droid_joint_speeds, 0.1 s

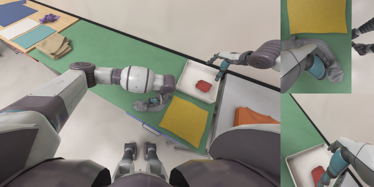R joints 17 95 -27 122 56 -41 47, 535 -482 1025, 0 0 -100, 100 1 0, 119, tips 21 -14 152, 30 128 154, 6 130 155. L joints 69 13 -97 107 59 -101 9, 370 -50 842, -3 79 -62, -2 62 79, 13, tips 21 -41 153, 30 -75 155, 6 -75 155. Torso joints 555. Base. Head 0 63. Camera 110 0 1514, 45 0 -89, 0 -100 0

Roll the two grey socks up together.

[0.00, 0.00, 0.00, 0.00, 0.00, 0.00, 0.00, 0.00, 0.000, 0.000, 0.000, 0.000, 0.000, 0.000, 0.000, 0.000, 0.000, 0.01, 0.01, 0.01, 0.02, 0.01, -0.01, 0.01, 0.86, 0.000, 0.000, 0.000, -0.001, -0.011, -0.002, 0.000, -0.012, -0.002, 0.000, 0.000, 0.000, 0.00, 0.00, 0.00]
